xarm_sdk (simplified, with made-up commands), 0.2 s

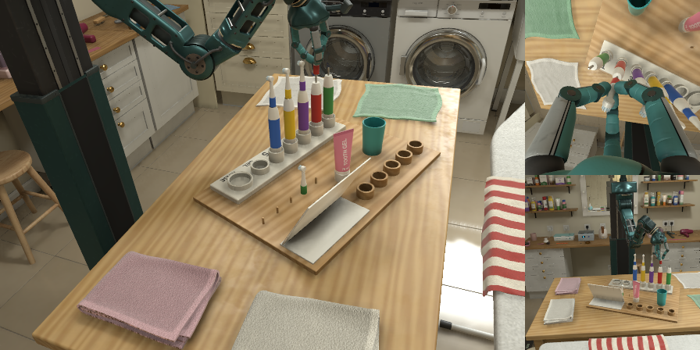R 581 155 244, 11 16 -98, -50 -85 -19, 5, tips 0 -11 152, 10 6 152, -8 5 152. Base. Camera 840 -862 635, -32 75 -58, 94 34 -8
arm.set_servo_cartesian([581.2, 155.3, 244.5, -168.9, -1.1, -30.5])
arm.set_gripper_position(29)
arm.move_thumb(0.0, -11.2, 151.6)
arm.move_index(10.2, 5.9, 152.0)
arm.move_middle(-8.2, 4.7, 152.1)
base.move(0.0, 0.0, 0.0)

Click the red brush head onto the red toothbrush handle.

arm.set_servo_cartesian([580.8, 155.1, 230.0, -168.8, -1.1, -30.5])
arm.set_gripper_position(0)
arm.move_thumb(0.0, 1.6, 144.7)
arm.move_index(-7.8, -4.6, 140.2)
arm.move_middle(10.3, -6.2, 139.3)
base.move(-0.2, 0.0, 0.0)
